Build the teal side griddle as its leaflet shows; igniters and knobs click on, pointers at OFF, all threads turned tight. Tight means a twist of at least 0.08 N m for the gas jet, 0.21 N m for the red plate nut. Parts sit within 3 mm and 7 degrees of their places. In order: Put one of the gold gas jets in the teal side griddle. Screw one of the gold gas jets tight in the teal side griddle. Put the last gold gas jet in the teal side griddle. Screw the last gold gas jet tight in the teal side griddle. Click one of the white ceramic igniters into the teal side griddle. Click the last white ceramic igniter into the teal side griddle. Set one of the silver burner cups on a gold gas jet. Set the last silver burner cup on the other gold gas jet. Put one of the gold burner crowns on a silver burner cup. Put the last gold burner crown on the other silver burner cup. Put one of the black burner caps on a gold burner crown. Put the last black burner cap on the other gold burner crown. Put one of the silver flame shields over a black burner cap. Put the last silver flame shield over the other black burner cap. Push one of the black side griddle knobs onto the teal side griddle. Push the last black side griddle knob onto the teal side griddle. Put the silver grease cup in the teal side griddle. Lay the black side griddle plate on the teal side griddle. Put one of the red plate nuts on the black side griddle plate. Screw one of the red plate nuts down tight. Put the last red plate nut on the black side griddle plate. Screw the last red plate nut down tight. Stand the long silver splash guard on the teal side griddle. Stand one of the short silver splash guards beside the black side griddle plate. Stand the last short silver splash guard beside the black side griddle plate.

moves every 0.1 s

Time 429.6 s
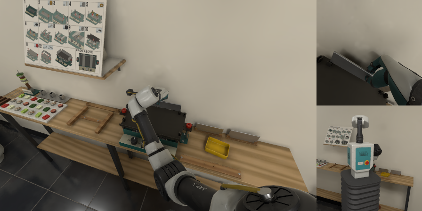C541 R499622401513595528532469589000t514539624i523552625m506553625r490543556l478542551e509619297 E472540

R498502499
R497502499
R498502499501500501500
R500503499501500502500
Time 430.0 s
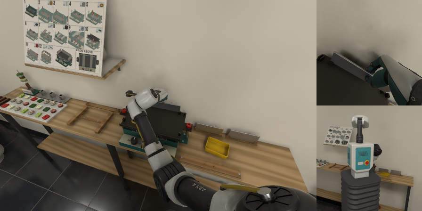C541 R499624401513595528532469589000t514539624i523552625m506553625r490543556l478542551e508619297 E472540

R502502499501500502500
R502502498501500502500t500514495i498492497
hold
hold
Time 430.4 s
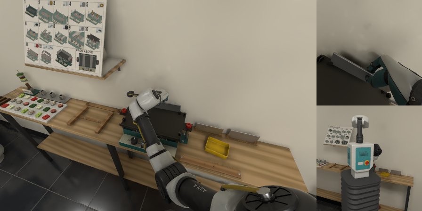C541 R499624401511595530533468589000t514540624i523553625m506554625r490543556l478542551e510620296 E472540

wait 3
R500492498
R500486498
R500487499501499503500
R501495499501498505500
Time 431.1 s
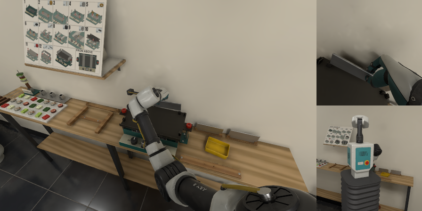C541 R499621401510595530533469589000t514539624i523552625m506554625r490543556l478542551e509619297 E472540

R501499498501499504500
R501499498
hold
hold
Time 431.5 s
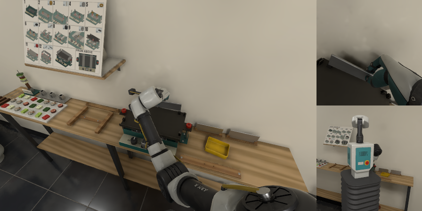C541 R499622401506595530533469589000t514539624i523552625m506554625r490543556l478542551e511620296 E472540

R499498499
hold
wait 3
R499497499500502500500
R499496499500504500500
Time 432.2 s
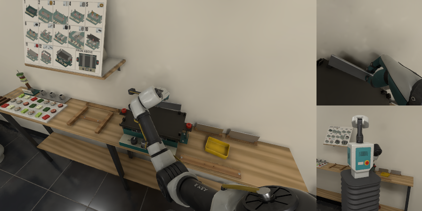C541 R499622401506595530535469589000t514539624i523552625m506554625r490543556l478542551e510620297 E472540

R499496498500504500500t502514495m500493497
R499496498500504500500
hold
hold
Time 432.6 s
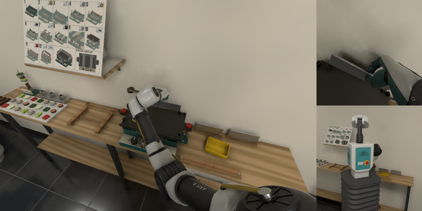C541 R499621401507595530539470587000t514539624i523552625m506553625r490543556l478542551e509619297 E472540

hold
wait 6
R500498499500500499500
R500498498500500497500
R499499498500500496500
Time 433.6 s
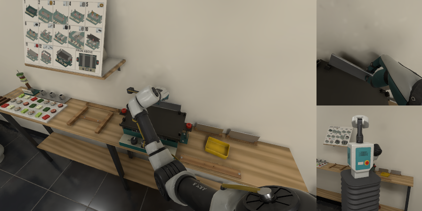C541 R499621401510595530538469587000t514539624i523552625m506553625r490543556l478542551e509619297 E472540

R499501498500500497500
R499502499
R498502499
R497502500
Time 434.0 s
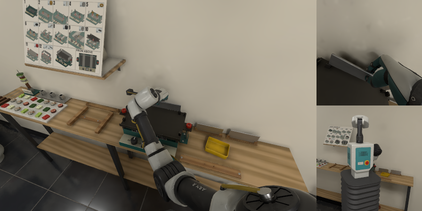C541 R499623401512595529538468587000t514539624i523552625m506553625r490543556l478542551e508619297 E472540

R498503499500500501500
R500502499
R501502498501500502500
R501501499501500502500
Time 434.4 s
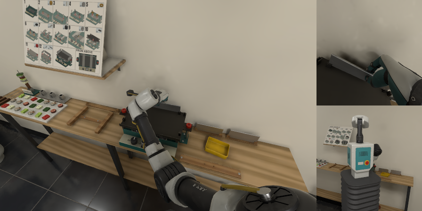C541 R499625401510595530538469587000t514539624i523552625m506553625r490543556l478542551e509620296 E472540

hold
hold
hold
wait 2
R500499498501500500500
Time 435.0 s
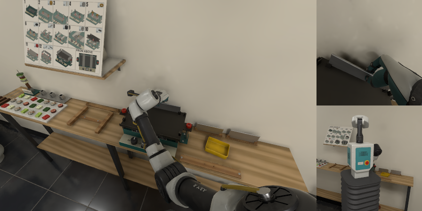C541 R499625401509595530538469587000t514539624i523551625m506553625r490543556l478542551e509620296 E472540

R500501498502500499500
R500502498503500499500
R499502498503500499500
R499502498503500499500
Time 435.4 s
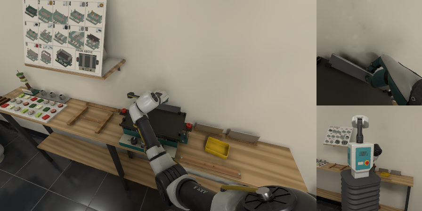C541 R499626401510594534538465586000t514540624i523552625m506554625r490543556l478542551e510621295 E472540

R499503497503500499500
R499503497504500499500
R499503497504500499500t502510497i499494498m499494497
R499502497506500498500t501503499i499497499m500498499
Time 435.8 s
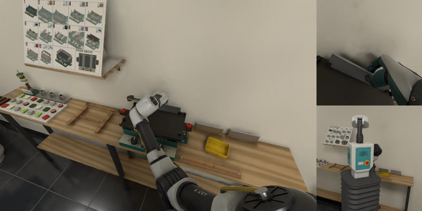C541 R499628402512592538537460584000t514540624i524553626m506554626r490543556l478542551e510623292 E472540

R498501496509499497500t500498500i500501500m500501500
Rt500496500i500502500m500503500
R499498497504500499500t500495500i500504499m500504499
R499492498t500495500i500506499m500506499r500498504l501498504
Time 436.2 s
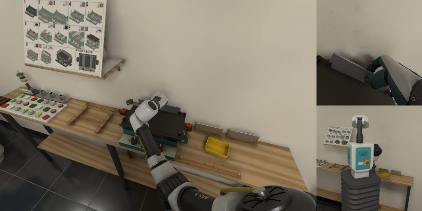C541 R499628401514588545536453580008t514535624i524557625m506559625r490543556l478542551e511625289 E472540

R500486499i500507499m500504499l500499503
R500482499500500500500i500504500m500502500r500498507l501498506
R500483499i500500501l500499503
R500488499t501499501r500500504l500500503
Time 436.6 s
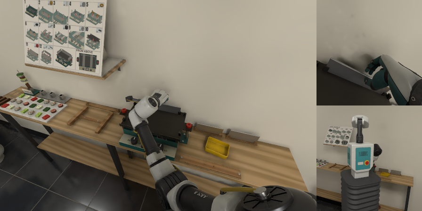C541 R499622401514588545536453580014t514533624i524562626m506562625r490540563l478539557e510624291 E472540

Ri500499500r500500502l501500502
Rr500500502l501500502
R499498498r500500502
Rl500500501
R501492497t500499500i500502500m500501500
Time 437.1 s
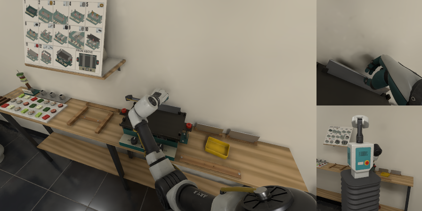C541 R499621401514588545536453580014t515532625i524561625m506562625r490540566l478539559e510623291 E472540

R505480495
R516478489t500499500i500501500
R530490479500499499500
R541504472
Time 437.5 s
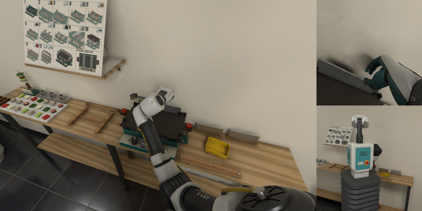C541 R508617396514588545535453581017t515531625i524563625m506563625r490540566l478539559e514625290 E472540

R545510469501499499500
R545512471501499499500
R546513472501499498500
R547513476
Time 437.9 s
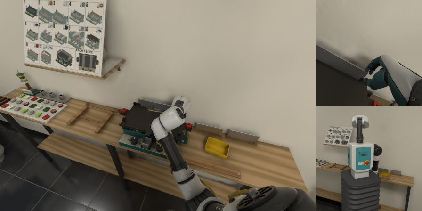C541 R526622385515587547533451581017t515531625i524563625m506563625r490540566l478539559e533632280 E472540

R548514479500499498500
R550514484
R551514489501499498500
R551515494
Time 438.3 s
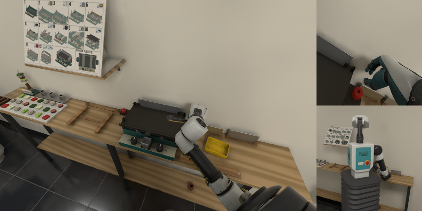C541 R546629379516586548531450581017t515531625i524563625m506563625r490540566l478539559e565628272 E472540

R552515498501499498500
R550516501
R548519502500499499500
R537522502500499499500
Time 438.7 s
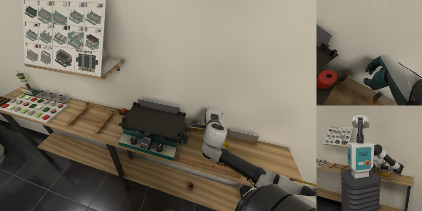C541 R566636379516586548529449581017t515531625i524563625m506563625r490540566l478539559e597605271 E472540

R521524502
R508520500
R500510500
hold
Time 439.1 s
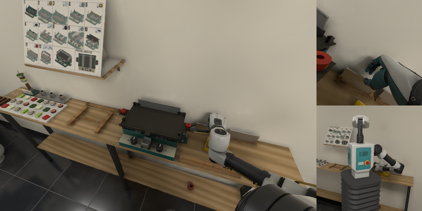C541 R570643380517586549528449581017t515531625i524563625m506563625r490540566l478539559e599603269 E472540

R499500500
hold
hold
hold
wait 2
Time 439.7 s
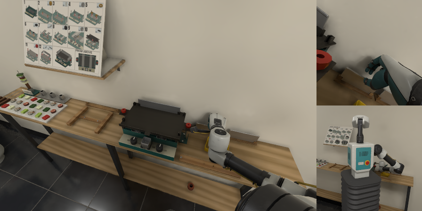C541 R570643380517586549528449581017t515531625i524563625m506563625r490540566l478539559e598604269 E472540

R498499501
hold
R498499501
hold
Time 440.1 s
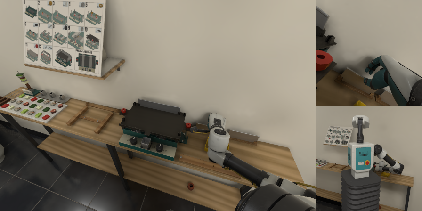C541 R570644380517586549528449581017t515531625i524563625m506563625r490540566l478539559e598604269 E472540

hold
hold
R499507501
R500515501
R500518501
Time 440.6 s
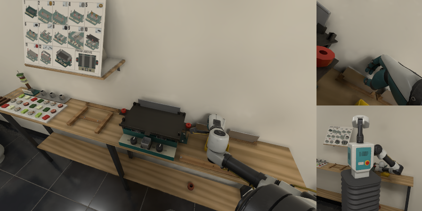C541 R570647380517586549528449581017t515531625i524563625m506563625r490540566l478539559e595608268 E472540

R500514501
R499508500
hold
hold
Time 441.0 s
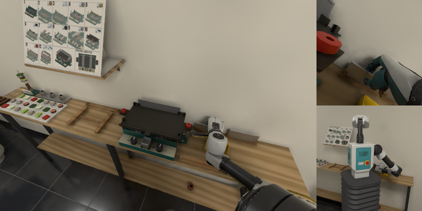C541 R570651380517586549528449581017t515531625i524563625m506563625r490540566l478539559e592611266 E472540

Rt500506500i500495500m500495500
hold
Rt500506500i500495500m500495500
Rt500506500i500495500m500495500
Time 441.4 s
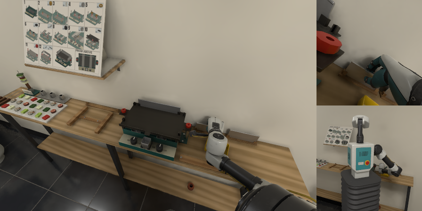C541 R570651380517586549528449581006t515537625i524558625m506558625r490540566l478539559e592611267 E472540

Rt500505500i500495500m500495500
Rt500501500i500499500m500495500
Rt500507498i499497499m500498499
Rt501514495i498494498m499497497r500500498l501500498
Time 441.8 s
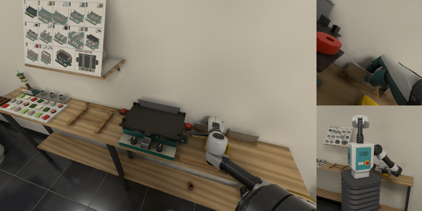C541 R570651380517586549528449581002t515538625i524556626m507554626r490540566l478539559e593611267 E472540

Rt502520493i498492497m499494496r500500497
Rt502519493i498492497m499493496l501500497
Rr500500497
Rr500500497l501500498
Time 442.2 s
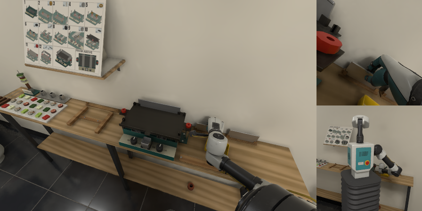C541 R570651380516586548528449581000t515540625i523555625m506555625r490540563l479539556e593611267 E472540

R499497501r500500497l501500498
R499491501
R499483500r500501497l500500498
R498478497
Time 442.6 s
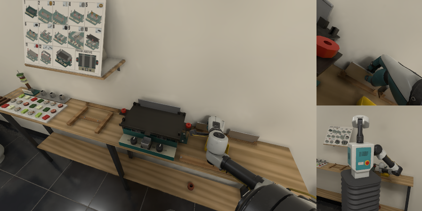C541 R570649380517586548528449581000t514540625i523555625m506555625r490540560l479539554e594609267 E472540

R497478495r500501497l500501498
R497486495
hold
R498497499i499492497r500501499l500501499
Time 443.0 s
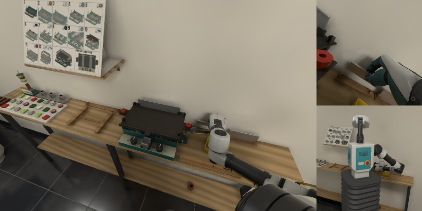C541 R569643379517586549528449581000t515541624i523554625m506554624r490541557l479540552e599603269 E472540

hold
hold
hold
R495484500500499500500
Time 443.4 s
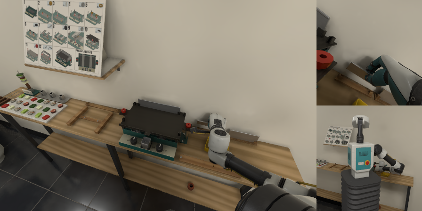C541 R569643378517586549528449581000t515541625i524554625m506554624r490542556l478541551e599603269 E472540

R489469500499498499500
R475460500498496499500
R463460500496495499500
R456460499496493500500
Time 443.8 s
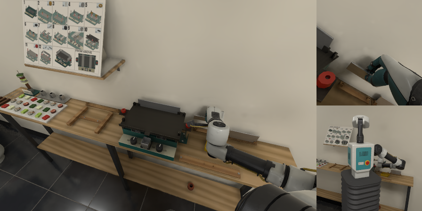C541 R561630378515587547524451584000t515541625i524554625m506554624r490542556l478541551e602596275 E472540

R453459499496493500500
R453460499496493499500
R452462500495492499500
R450464500495489499500
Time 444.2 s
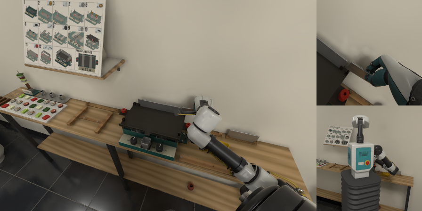C541 R543615378511590543516456588000t515541625i524554625m506554624r490542556l478541551e582616280 E472540

R449467500495487498500
R447472500495484498500
R446478500495482498500
R450486500495481498500
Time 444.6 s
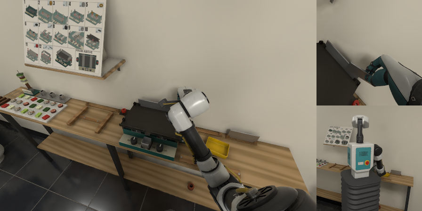C541 R523604378504592538496462593000t515541624i524554625m506554625r490542556l478541551e550626290 E472540

R455493500495480497500
R460499500496480497500
R463503500496480498500t501517493r499501499l500501500
R465505500496481499500
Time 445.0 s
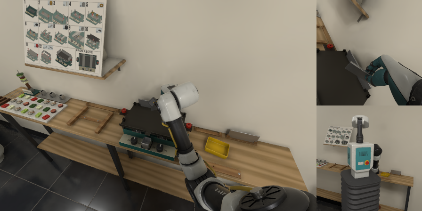C541 R506604378498595532469469590000t515541624i524554625m506554625r490542556l478542551e534626294 E472540

R466506501496481499500
R465506503496480498500
R465505505496480498500
R465503507495480498500
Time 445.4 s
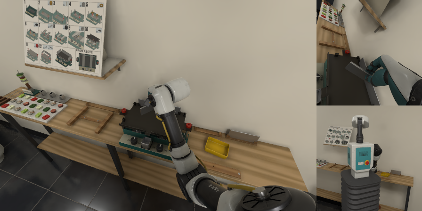C541 R492607380493597525445476580000t515541624i524554625m506554625r489543556l478542551e526623298 E472540

R466503509495481498500
R467502512495480499500
R467501513496481499500
R468499516496481498500
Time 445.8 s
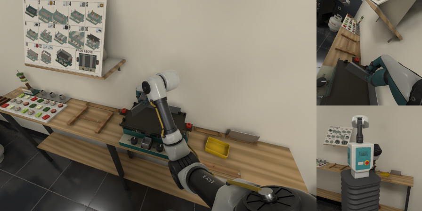C541 R479608384490598515425483563000t515541624i524554625m506555625r489543556l478542551e520616306 E472540

R467499517495481498500
R468499519495481498500
R468500519495481498500
R469508519495482498500
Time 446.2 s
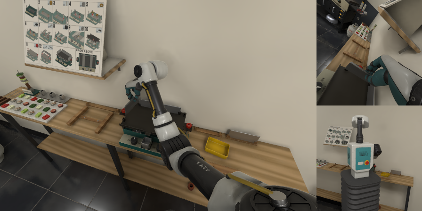C541 R466609392491599505410489542000t515541624i524554625m506555625r489543556l478542551e511603315 E472540

R472517516496483499500
R481525510497489500500
R491526504499494500500
R498519500
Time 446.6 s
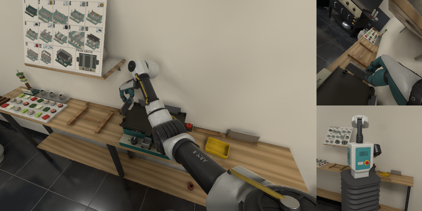C541 R458618397492600499404492527000t515541624i524554625m506555625r489543556l478542551e507593320 E472540

R500508498
hold
hold
hold
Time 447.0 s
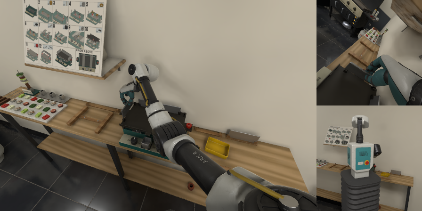C541 R458621397492600499404492526000t515541624i524554625m506555625r489543556l478542551e507594320 E472540

R500499499
hold
Rt500516494m500493497
hold
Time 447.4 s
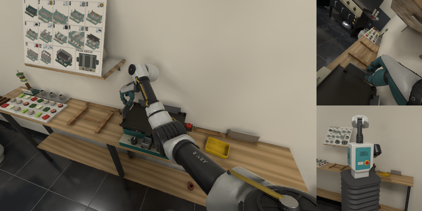C541 R458621397492600499404492526000t514541624i524554625m506555625r489543556l478542551e507594320 E472540

hold
hold
hold
R500497497
R501497497
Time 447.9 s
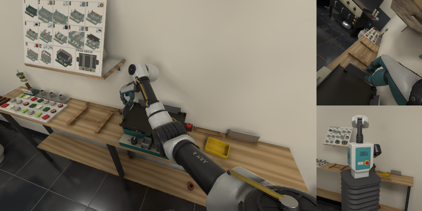C541 R458621396492600499404492527000t514541624i524554625m506555625r489543556l478542551e507595320 E472540

hold
hold
hold
hold
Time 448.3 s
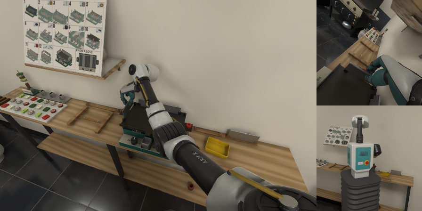C541 R458621396492600499404492526000t514541624i524554625m506555625r489543556l478542551e507595319 E472540

R499496498
R499495498502502499500
R500496499506505498500
R500498499508507497500
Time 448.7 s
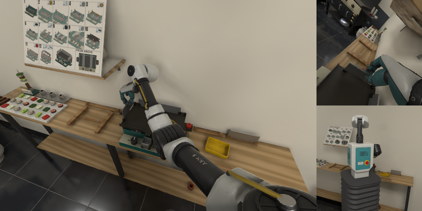C541 R458620397493600504405492530000t514541624i524554625m506555625r489543556l478542551e507597318 E472540

R500498499506505498500
R499499498503502499500
R500501498
R499503497501500500500
